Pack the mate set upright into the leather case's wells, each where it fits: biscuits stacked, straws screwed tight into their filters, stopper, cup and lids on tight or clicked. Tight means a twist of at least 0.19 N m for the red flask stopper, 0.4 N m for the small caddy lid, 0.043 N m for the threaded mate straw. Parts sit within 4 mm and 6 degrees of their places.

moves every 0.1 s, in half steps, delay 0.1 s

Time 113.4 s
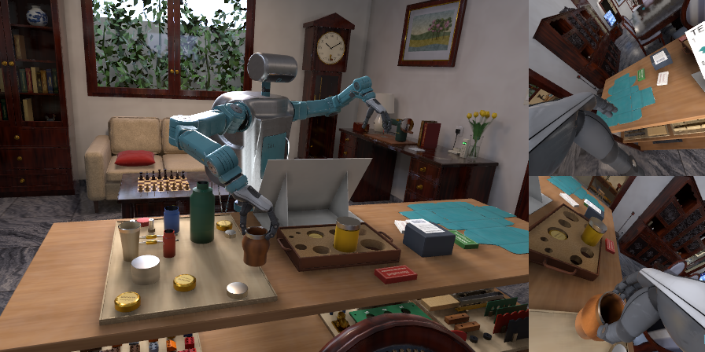C516 R504610492500600500597500475053t515511625i524579625m507579625e441553553 L639560692500600500427500569096t515512623i523394624m506394625e598545769

hold
R519488512
R539474529t503524496m499487497
R564460546
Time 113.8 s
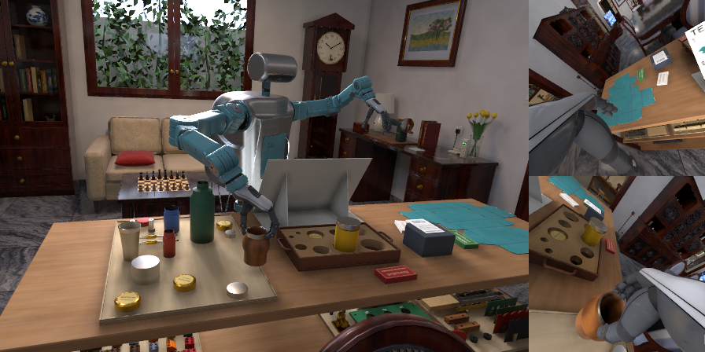C516 R505609492500600500597500475053t515511625i524579625m507579625e441553554 L639560692500600500427500569096t515512623i523394624m506394625e599545769

R581452557
R594448564
R597448567
R598448568
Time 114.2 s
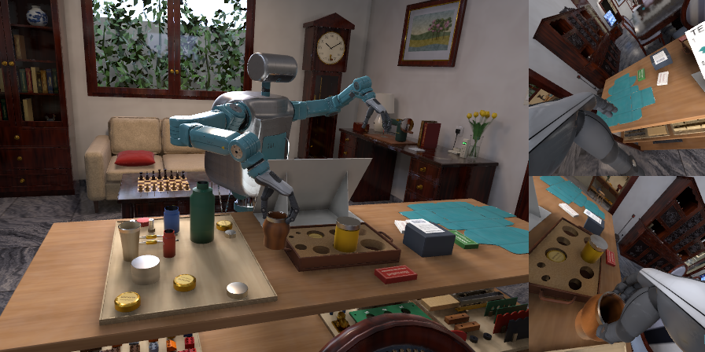C516 R521600503500600500597500475053t517511625i524579625m506578625e442552553 L639560692500600500427500568096t515512623i523394624m506394625e599545769

R598450568
R600454569
R600456569e569506482
R601458571
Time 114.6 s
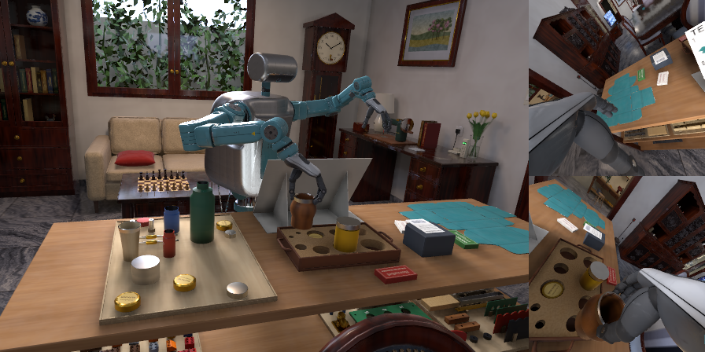C516 R541590518500600500597500475053t517511625i524579625m506578625e453555549 L639560692500600500427500569096t515512623i523394624m506394625e599545769

R600462572t500525496i498487498
R601470573
R604474573
R605484572
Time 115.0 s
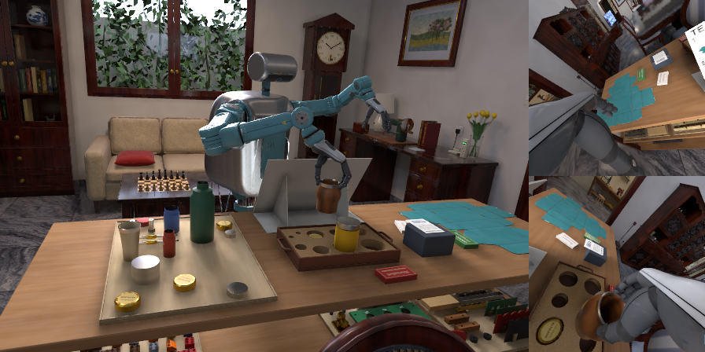C516 R562582533500600500597500474053t516511625i524579625m506578625e471556547 L639560692500600500427500569096t515512623i523394624m506394625e599545769

R604496573e599498511
R601518571e591502517
R592538565
R569564549
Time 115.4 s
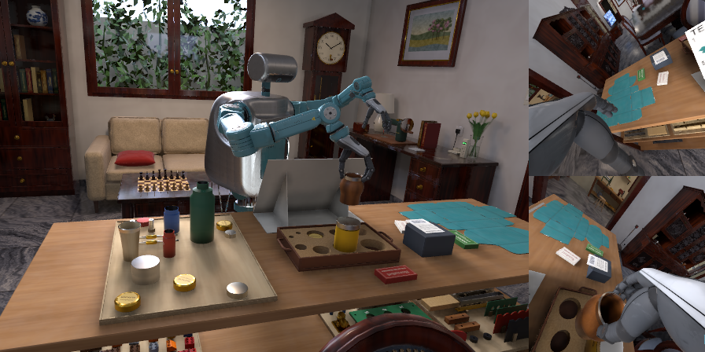C516 R584582548499600500597501475053t516511625i523579625m506578625e492556549 L639560692500600500427500569096t515512623i523394624m506394625e599545769

R543580530
R520584514
R506576505
R499562501
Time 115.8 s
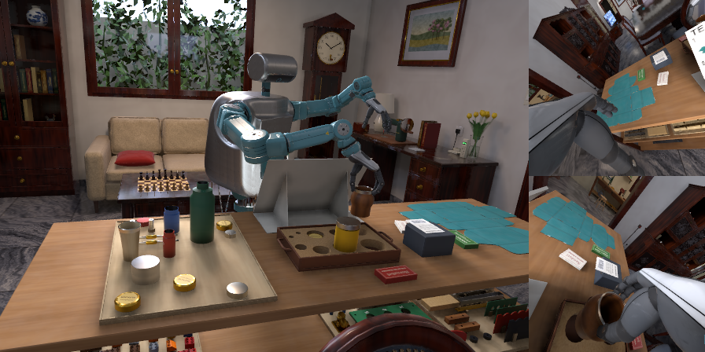C516 R594597555499600500597501475053t516511625i523579625m506578625e500563553 L639560692500600500427500569096t515512623i523394624m506394625e599545769

R499548499
R499526499
R500510500
hold
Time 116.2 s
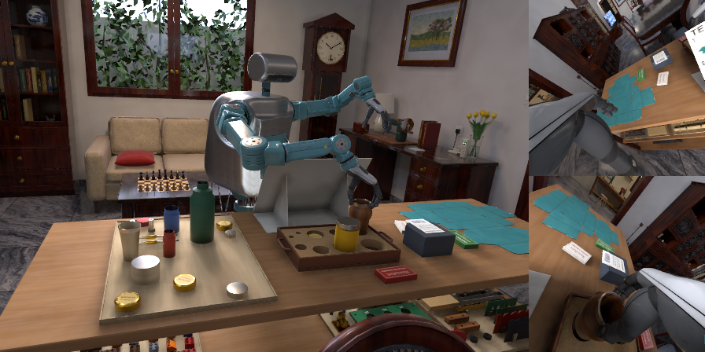C516 R594607555500600500597500475053t516511625i523579625m506578625e499568553 L639560692500600500427500569096t515512623i523394624m506394625e599545769

R500500500500502500500t500525496m501488497
hold
hold
R500510500499500499500
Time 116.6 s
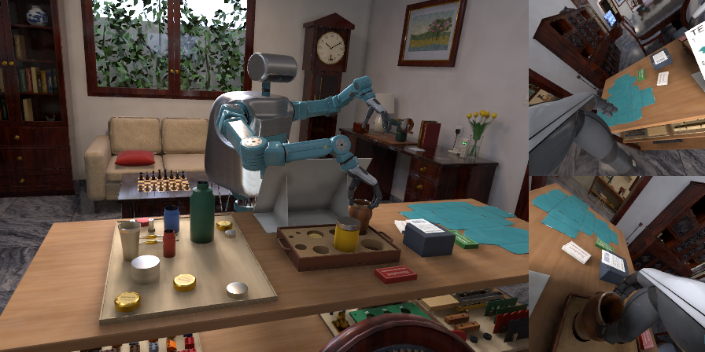C516 R594607555500600500596500474053t515511625i523579625m507579625e499568553 L639560692500600500427500569096t515512623i523394624m506394625e599545769

R500520500
R499522499500500497500
R500516500
R500514500
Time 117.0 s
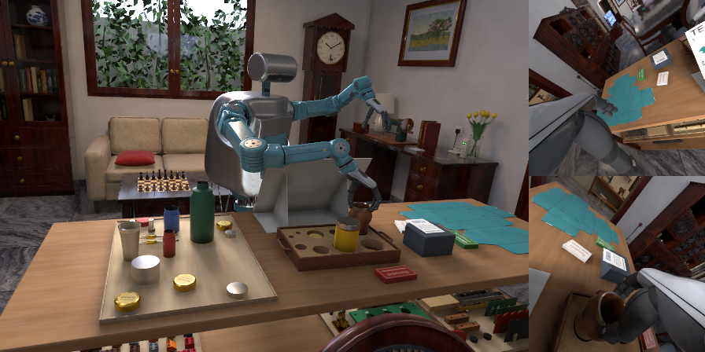C516 R594610555501600499597499474053t515511625i524579625m507579625e498570554 L639560692500600500427500569096t515512623i523394624m506394625e599545769

R500514500
R500508500
hold
hold
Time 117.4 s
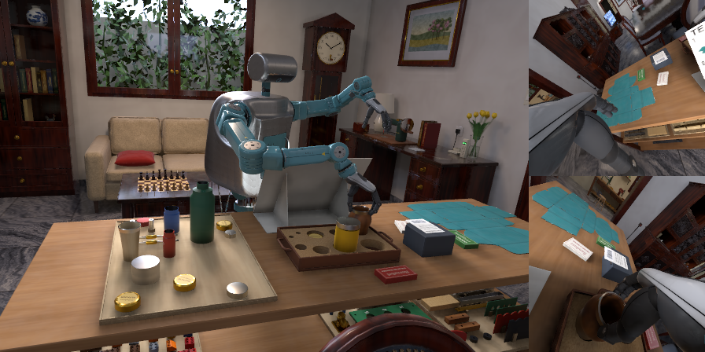C516 R594613555501600500596498474053t515511625i524579625m507579625e498571554 L639560692500600500427500569096t515512623i523394624m506394625e599545769

R500510500
R500520500
R500524500
R500520500e500502500
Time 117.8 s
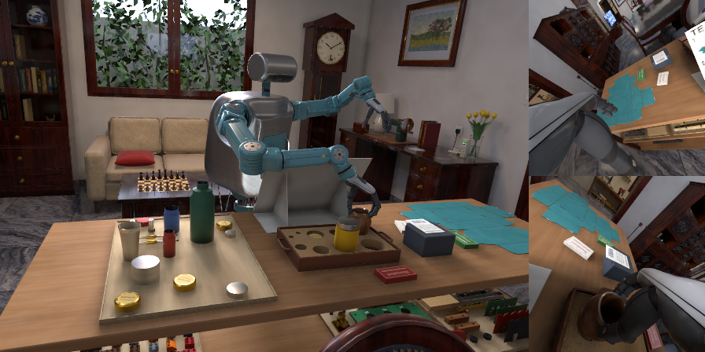C516 R594616555501600499596498474053t515511625i524579625m507579625e498572554 L639560692500600500427500569096t515512623i523394624m506394625e599545769

R500512500
R500502500
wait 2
R500502500t501513499i499493499m500493498
Rt500500501i500499500m500499500
Rt500499500i500501500m500501500
Rt500499500i500502500m500502500
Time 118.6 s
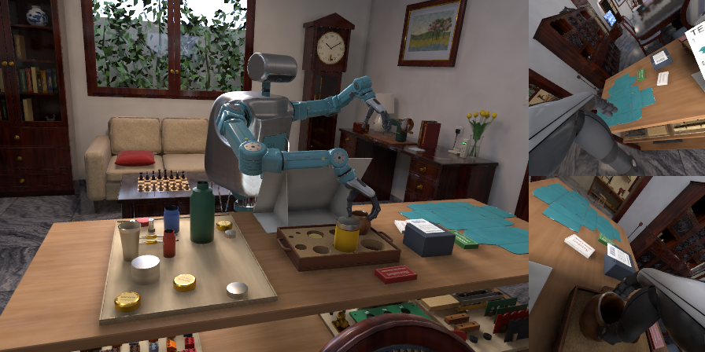C516 R594618555502600499596498474054t515510625i524579625m507579625e498572554 L639560692500600500427500569096t515512623i523394624m506394625e599545769

Rt500499500i500503500m500503500
Rt500498500i500503500m500503500
Rt500493500i500508500m500509500
Rt500495500
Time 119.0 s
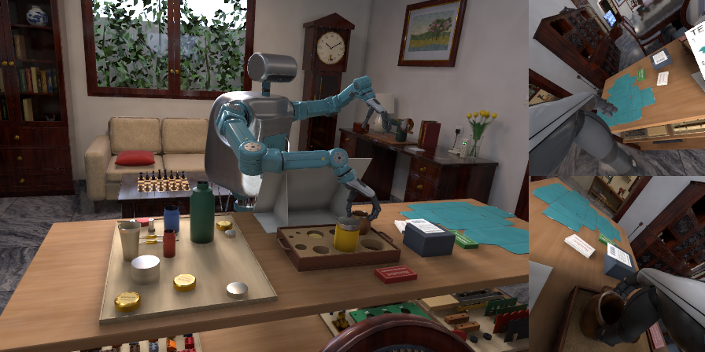C516 R594618555501600499596498474060t515508625i524582625m507582625e498572554 L639560692500600500427500569096t515512623i523394624m506394625e599545769

Rt500498500
hold
hold
hold
R499472499
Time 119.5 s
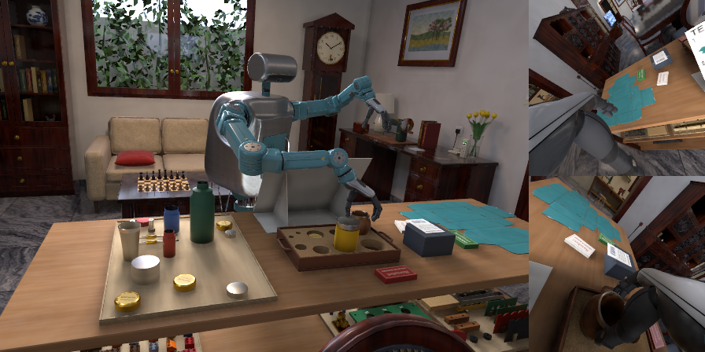C516 R594618555502600499596498474071t515504625i524589625m507590625e498572554 L639560692500600500427500569096t515512623i523394624m506394625e599545769

R493446493500502500500
R465434470499510501500
R436440442499520501500
R414452422500532500500
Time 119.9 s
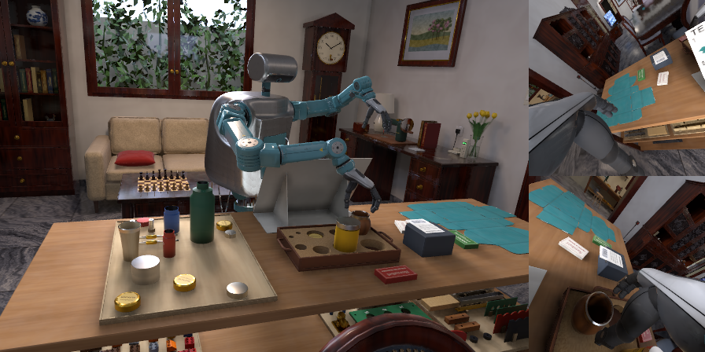C516 R590608551501600499595499469071t515504625i524589625m507590625e495569552 L639560692500600500427500569096t515512623i523394624m506394625e599545769

R404466415501540501500
R401478412501544501500e418474485
R401484412500546500500
R400488411500546500500
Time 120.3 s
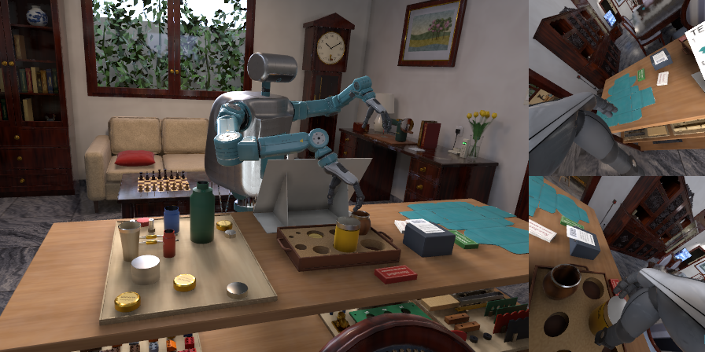C516 R570601533501600499582498443071t515504625i524589625m507590625e479564548 L639560692500600500427500569096t515512623i523394624m506394625e599545769

R400494411501546501500
R401496410501546501500
R400500411500544503500
R400504411499544501500
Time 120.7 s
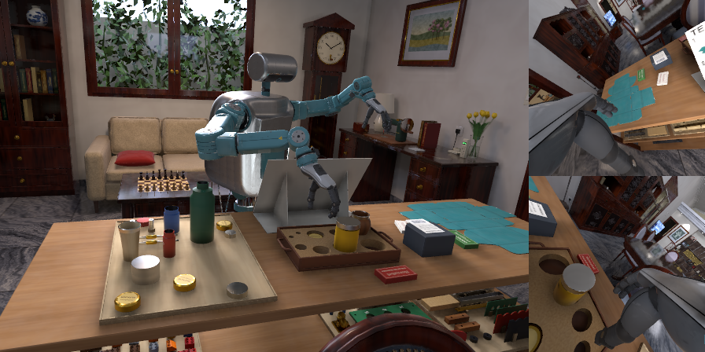C516 R549600515501600500560499420071t515504625i524589625m507590625e464560548 L639560692500600500427500569096t515512623i523394624m506394625e598545769

R400506411500544500500
R400510411500546500500
R400514411500546500500
R401520412499546501500
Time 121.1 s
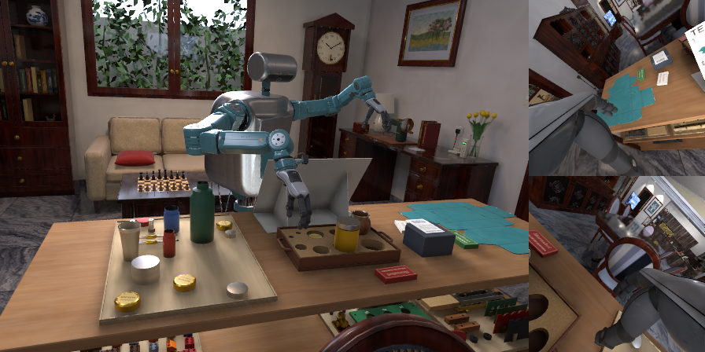C516 R529601496501600500531500405071t515504625i524589625m507590625e454558549 L639560692500600500427500569096t515512623i523394624m506394625e598545769

R403524411499544501500
R404532412501544501500e500498500
R407538418500544500500
R419544429499540501500
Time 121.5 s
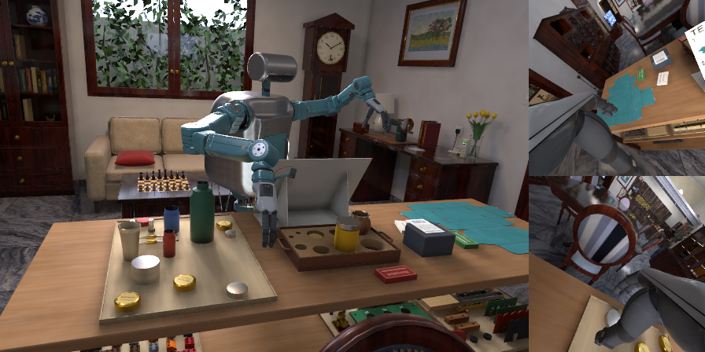C516 R508607478500600501499501400071t515504625i524589625m507590625e452557550 L639560692500600500427500569096t515512623i523394624m506394625e598545769

R430552440499534501500
R451558453499524501500
R465558467499516501500
R481556482499508501500
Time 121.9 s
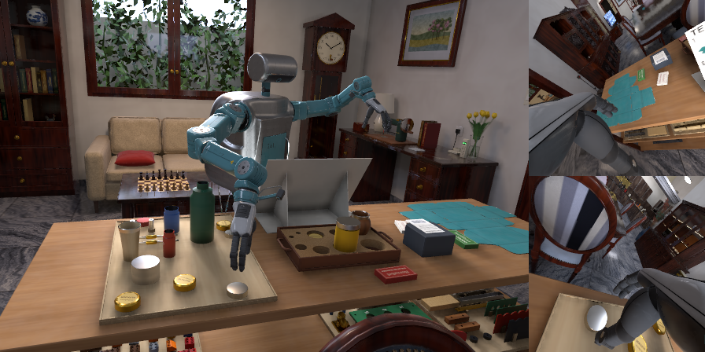C516 R495618466500600501477501403071t515504625i524589625m507590625e456561549 L639560692500600500427500569096t515512623i523394624m506394625e599545769

R493546493
R500528497
R501510499499500499500
hold
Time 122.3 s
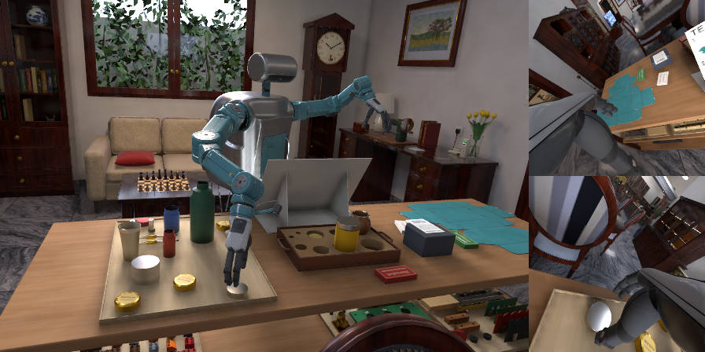C516 R493626464500600500475500403071t515504625i524589625m507590625e460564549 L639560692500600500427500569096t515512623i523394624m506394625e599545769

hold
hold
R500516500
R500532500i500497500m500497500
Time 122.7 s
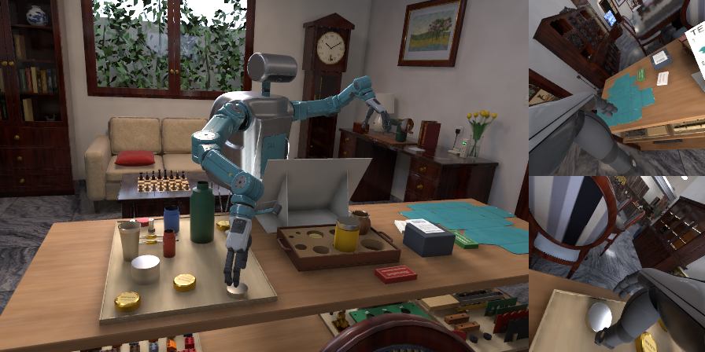C516 R493626464500600500475500403071t515504625i524589625m507590625e460564549 L639560692500600500427500569096t515512623i523394624m506394625e599545769

R500536500t501503500i500496500m500495500
R500530500i500496500
R500524500
R500522500t500503500
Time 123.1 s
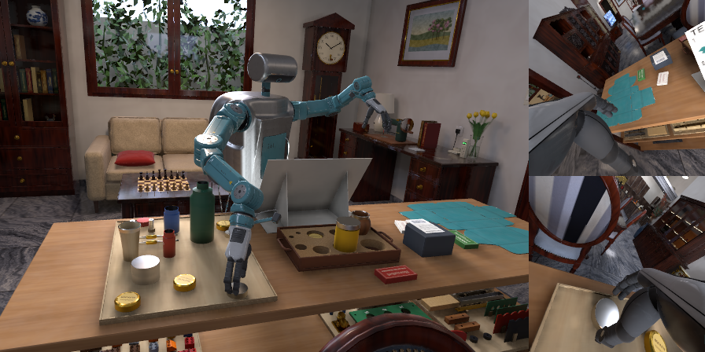C516 R493633464500600500475500403064t515506625i524585625m507585625e462567549 L639560692500600500427500569096t515512623i523394624m506394625e599545769

R500518500t500505500i500496500m500496499
R500514500t500500499i501500500m499500500
R500508500t500503500i500498500m500498500
Rt500499500i500502500m500502500
